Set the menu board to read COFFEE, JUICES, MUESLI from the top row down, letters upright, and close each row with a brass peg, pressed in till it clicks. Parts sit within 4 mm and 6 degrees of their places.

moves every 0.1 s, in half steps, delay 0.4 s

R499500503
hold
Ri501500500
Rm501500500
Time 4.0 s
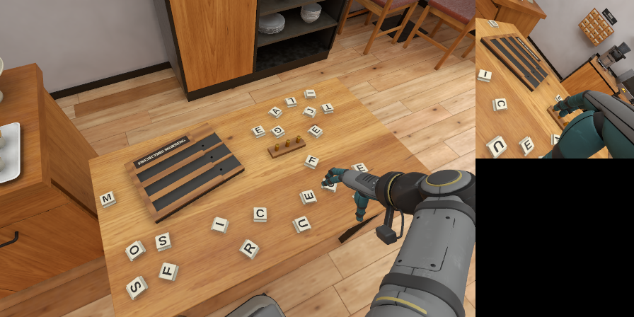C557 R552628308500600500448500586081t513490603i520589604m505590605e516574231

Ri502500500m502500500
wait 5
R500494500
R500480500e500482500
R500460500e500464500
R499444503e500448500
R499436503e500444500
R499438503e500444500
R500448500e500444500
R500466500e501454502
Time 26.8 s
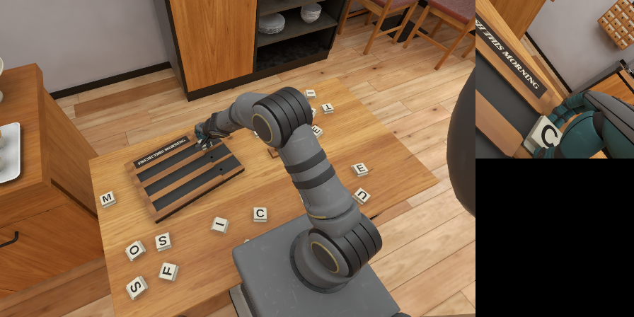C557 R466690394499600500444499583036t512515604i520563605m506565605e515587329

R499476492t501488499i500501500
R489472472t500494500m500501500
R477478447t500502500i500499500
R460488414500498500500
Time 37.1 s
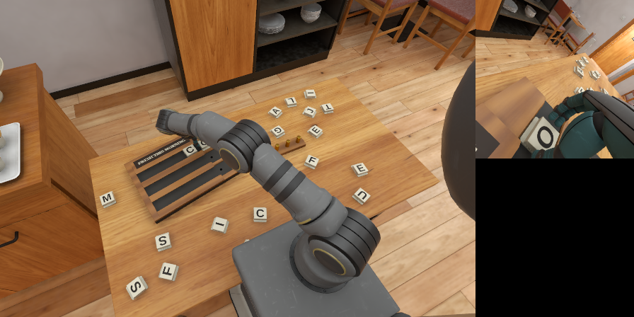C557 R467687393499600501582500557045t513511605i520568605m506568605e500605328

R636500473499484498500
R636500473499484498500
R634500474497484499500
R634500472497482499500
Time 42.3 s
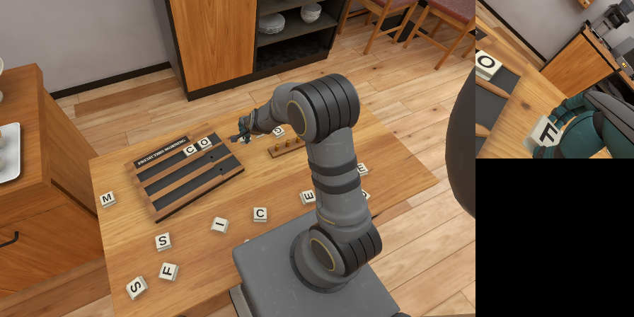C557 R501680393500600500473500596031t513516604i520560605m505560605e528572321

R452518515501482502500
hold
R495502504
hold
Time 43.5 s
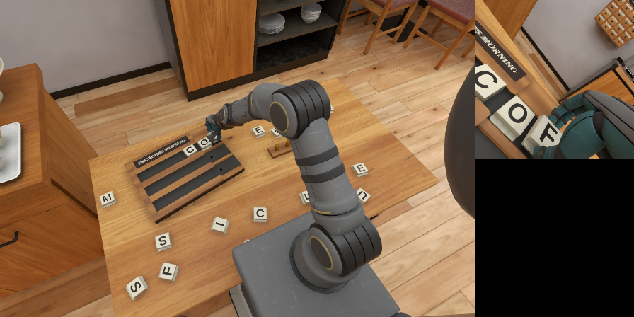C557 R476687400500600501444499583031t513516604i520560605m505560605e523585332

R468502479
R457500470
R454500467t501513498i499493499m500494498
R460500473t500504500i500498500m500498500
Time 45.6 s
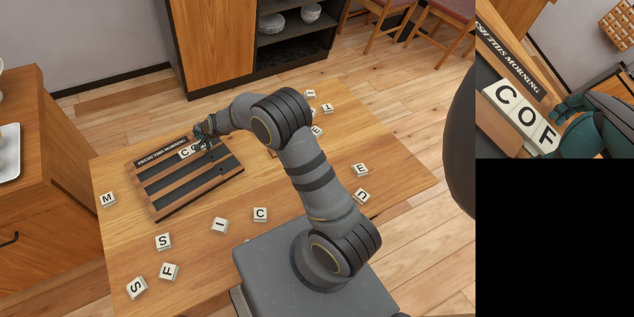C557 R466687391500600501442499582054t514504604i520569605m505571605e515584326

R478500366498472501500
R478498366498472501500
R478498366498472501500
R478500366497472499500e499480465
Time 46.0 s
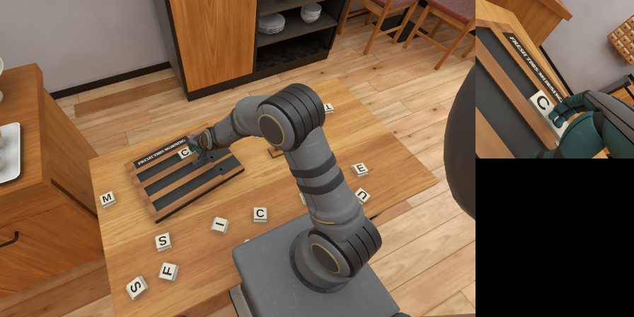C557 R463685374500600502433499574047t513509604i520569605m505569605e517578321

R479500368497472499500e495484466
R479500368497472499500e492486463
R478500366500472500500e489488459
R478498366500474500500
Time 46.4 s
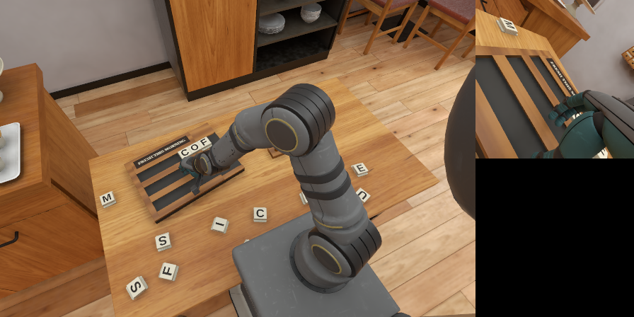C557 R459685353499600501423499563047t513509604i520569605m505569605e518573315

R480500366500474500500
R479498368498474501500
R478500366497472499500
R479498368497472499500
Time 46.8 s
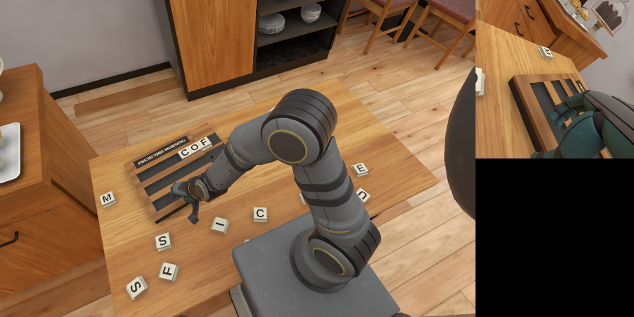C557 R455686331500600501414499551047t513509604i520569605m505569605e517571309

R478500366497472499500
R482500380500474500500
R486502404500480500500
R491502438500486500500
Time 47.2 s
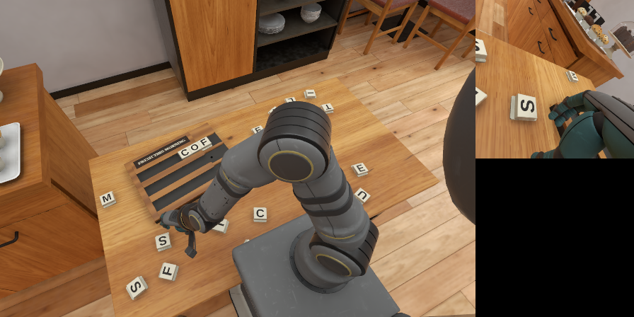C557 R452686309500600501407499537047t513509604i520569605m505569605e514570302

hold
R498500488498498501500
hold
hold
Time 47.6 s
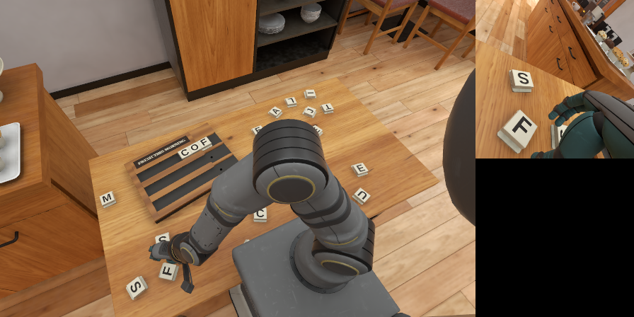C557 R449686289500600501403500523047t513509604i520569605m505569605e511570295

hold
hold
hold
R501498504
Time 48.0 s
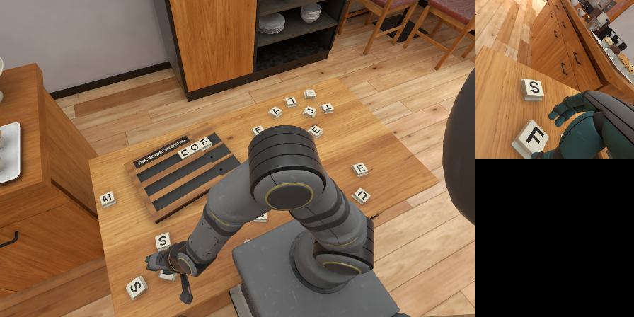C557 R448686285500600500402500521047t513509604i520569605m505569605e510570293

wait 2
R496516501
R494530500
R494542500
R496540499t500503500i500497500m500497500
R500532500t500505500i500495500m500495500
R501522502i500495500m500495500
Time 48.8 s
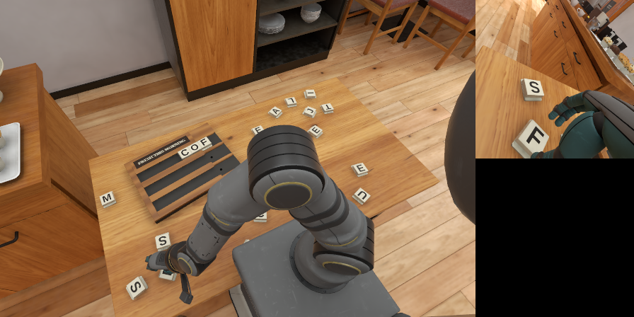C557 R448687285500600500402500521047t513509604i520569605m505569605e510571294

R501512502t500505500i500495500m500495500
R501506502i500495500m500495500
Rt500504500i500495500m500495500
R503498501t500499500i500495500m500495500
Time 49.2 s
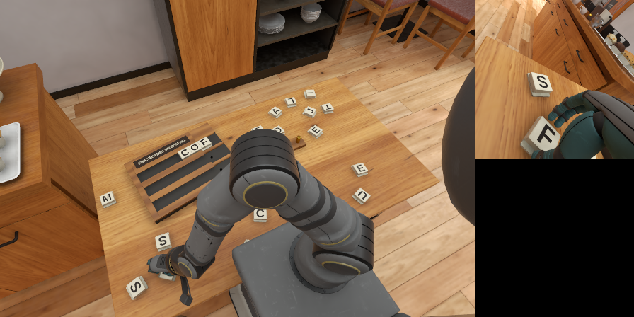C557 R447693285500600500402500521041t513512604i520566605m505566605e504575296

R503488501t499500500i500499500m500499500
R504474505500502500500t500507499i499497499m500498499
R509454527500506500500t501515498i499496499m500496499
R515440554500510500500t502518497i499493499m500494498
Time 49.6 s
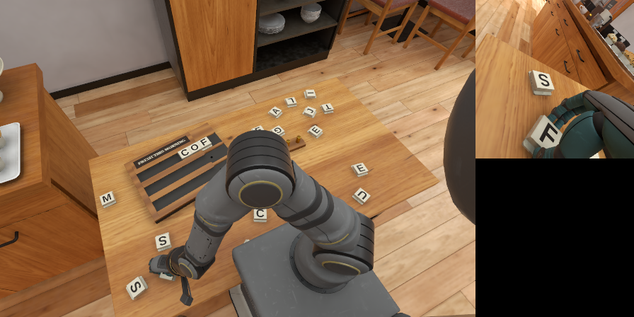C557 R447694285500600500402500521034t513515604i520561605m505561605e503576296

R525448591500516500500i499493499m500493498
R531462618500522500500t501516496i499490498m500491497
R535482636500526500500
R537492643500528500500m499491497
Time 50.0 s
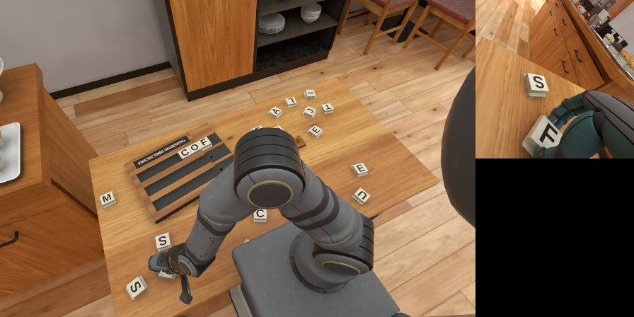C557 R447690286500600500403500522032t513516604i520560605m505560605e506574295

R540498645500528500500
R540498645500528500500
R540500645500526500500
R538500645500528500500
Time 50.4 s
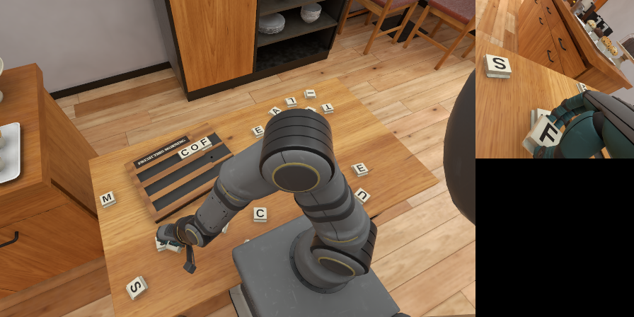C557 R452684305500600500406500534031t513516604i520560606m506560605e515569299

R538500645500528500500
R538498645500528500500
R540498645500526500500
R540498645502526499500
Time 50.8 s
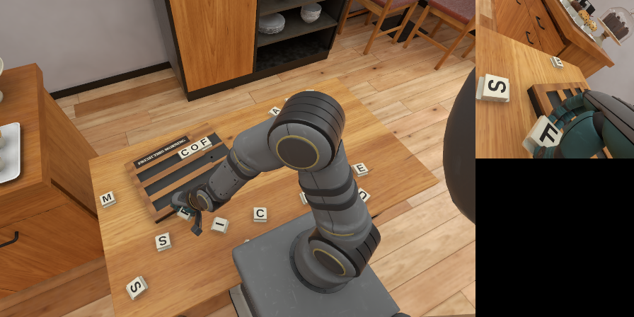C557 R458684328500600500412500548031t513516604i520560605m505560605e519569307

R540500645502526499500
R537500643502528499500
R537500643500528500500
R539498643500528500500
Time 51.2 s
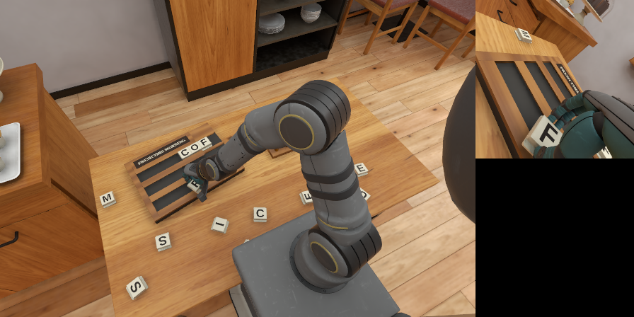C557 R463684351500600499420500561031t513516604i520560605m505560605e523571315

R540498645500528500500
R538498639502526499500
R531502618502522499500
R524506587503516501500
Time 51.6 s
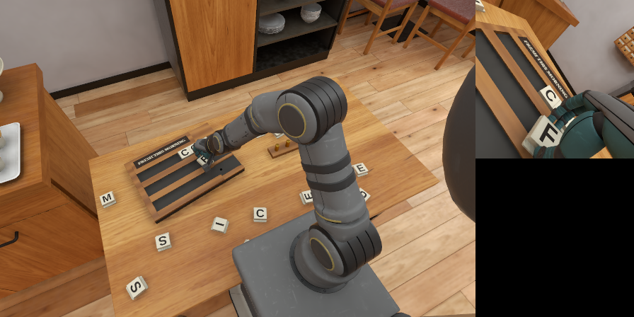C557 R469684374500600500430500572031t513516604i520560605m505560605e524575323

R514506550
R508504525
R502500508500502500500
hold
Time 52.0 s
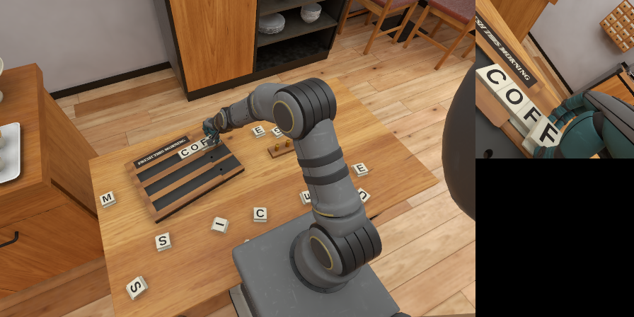C557 R475684396500600499441501581031t513516604i520560605m505560605e524581330

hold
hold
R503510501501500502500
R501520502501500504500
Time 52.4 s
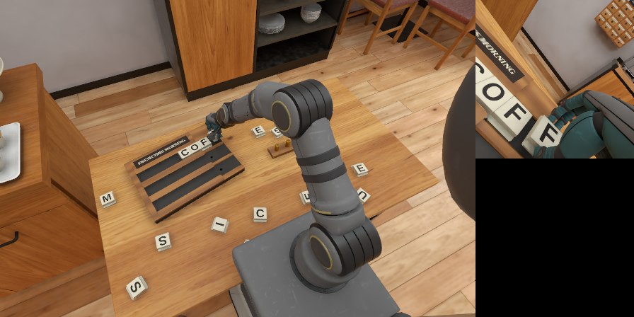C557 R476685400500600500444500583031t513516604i520560605m505560605e524584332

R501526502
R500524500
R499518498
R494510496
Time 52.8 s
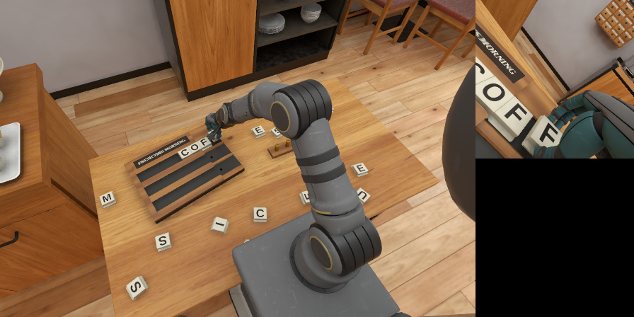C557 R476686400500600500444500583031t513516604i520560605m505560605e524584332

R481504485
R467500477
R457500470
R452500469t500513498i500493499m500494499
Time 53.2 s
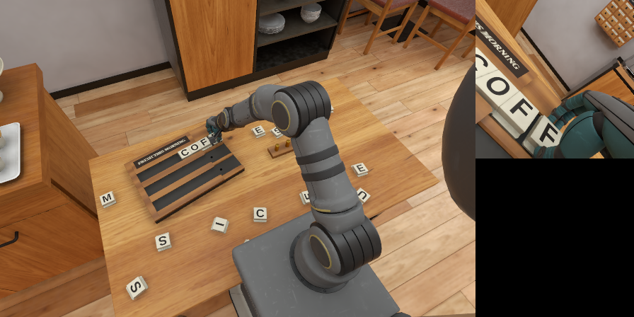C557 R476690400498600500444499583031t513516604i520560605m505560605e524587334

R460500473t500504500i500498500m500498500
R471500480t500499500i500501500m500501500
Rt501499500i500502500
R494500494t501498500i500502500m500502500
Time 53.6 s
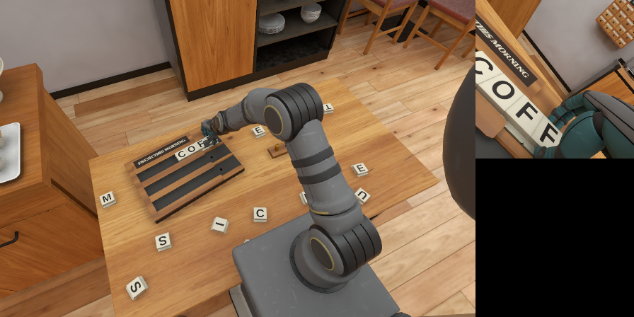C557 R471690397498600500444499583031t513516604i520560605m505560605e521587333

Rt501498500i500502500m500502500
R499500498t501495500i500507500m500506500
Rt501494500i500507500m500505500
Rt501493501i500508500
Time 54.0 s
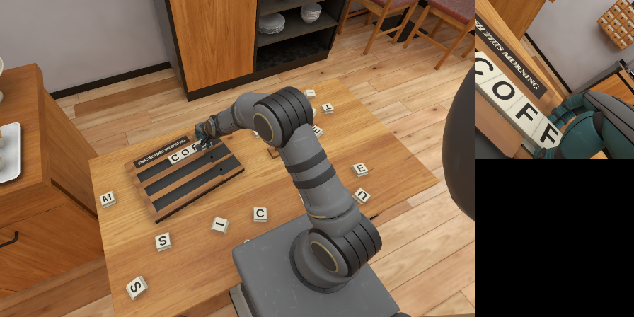C557 R466690394498600500444499583034t512515604i520561606m505561605e516587329

Rt502492501i500508500
R500494500t502490500m500504500
R502484499t502490500i500501500m500502500
R515466501t501491500i500499500
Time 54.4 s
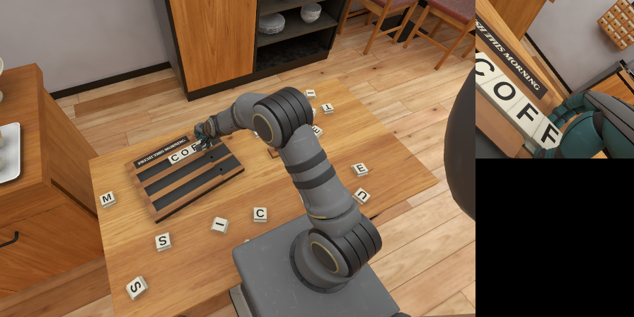C557 R466690393498600500444499583037t512515604i519563605m505565605e515587329

R540450506500498500500t500501500
R573452512t499505500
R609466518500496500500
R633484521500494500500
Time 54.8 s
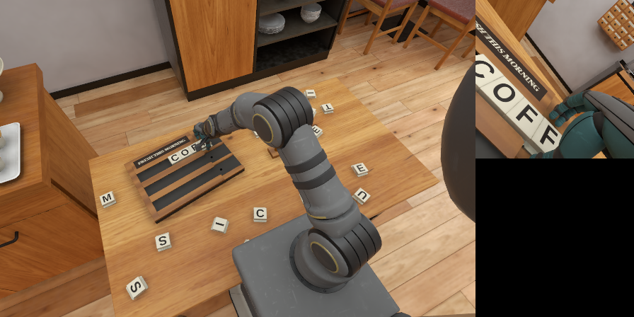C557 R466688393498600500444499583051t514506604i520570605m505569605e515586329

R643494521499492498500
R648496522499492498500
R648498522500492500500
R648500522500494500500
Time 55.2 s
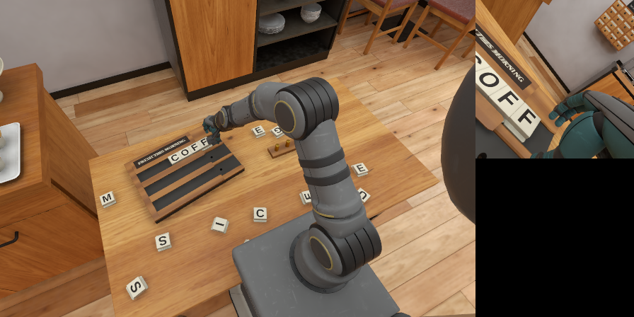C557 R478682395499600500443499582048t513509604i520569606m505569605e524580329

R648500522498494501500
R648498522500494500500
R650498523500494500500
R650500523500494500500e605530475
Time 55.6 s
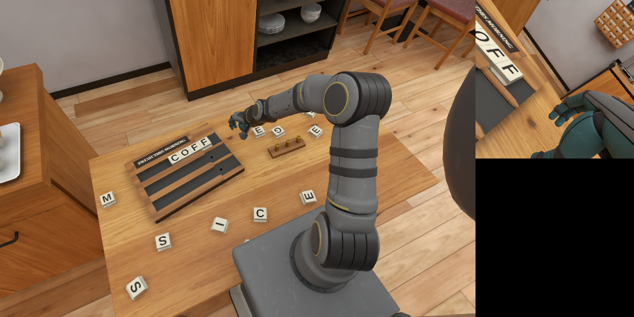C557 R501682399499600501439499579047t513509604i520569606m505569605e546579332

R650500521500494500500
R648500522500494500500
R648500522500494500500
R648500522499494498500
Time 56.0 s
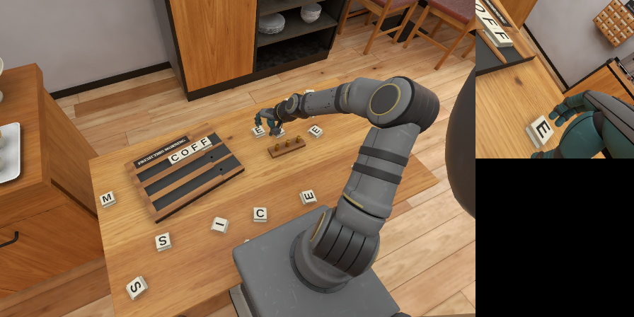C557 R525681402499600501436499577047t513509604i520569606m505569605e567583331

R648500522499494498500
R632504519499494498500
R605512515
R570520509500496500500
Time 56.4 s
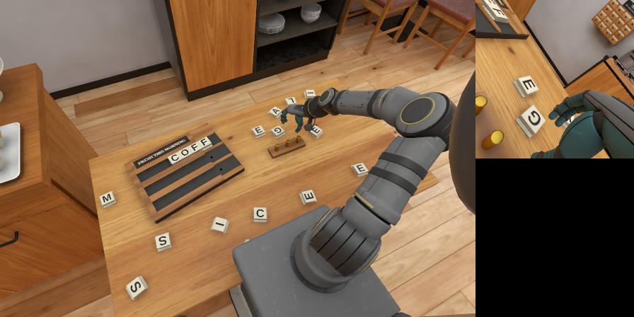C557 R549681406499600501433499575047t513509604i520569606m505569605e582588327

R537526505
R515524501
hold
hold
